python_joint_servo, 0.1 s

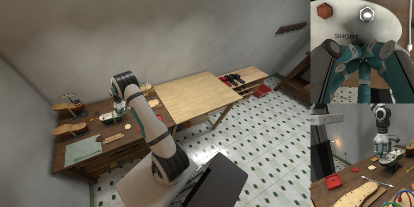R joints 8 58 80 0 43 150, 678 -81 133, 0 1 -100, -93 -37 0, 11, tips 0 -14 145, 13 -7 146, 11 9 145, -4 12 144, -12 0 144. Torso joints 834. Base. Camera 1 133 978, 49 -45 -75, -68 -74 0
arm.servo_j([0.133, 1.008, 1.388, 0.008, 0.747, 2.626])
arm.gripper.move(0.011)
arm.move_thumb(0.000, -0.014, 0.145)
arm.move_index(0.013, -0.007, 0.146)
arm.move_middle(0.011, 0.009, 0.145)
arm.move_ring(-0.004, 0.012, 0.144)
arm.move_little(-0.012, 0.000, 0.144)
torso.move(0.834)
base.move(0.000, 0.000, 0.000)

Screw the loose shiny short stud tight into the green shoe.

arm.servo_j([0.133, 1.009, 1.394, 0.000, 0.735, 2.188])
arm.gripper.move(0.016)
arm.move_thumb(0.000, -0.015, 0.145)
arm.move_index(0.014, -0.008, 0.146)
arm.move_middle(0.012, 0.011, 0.145)
arm.move_ring(-0.005, 0.015, 0.145)
arm.move_little(-0.015, -0.001, 0.144)
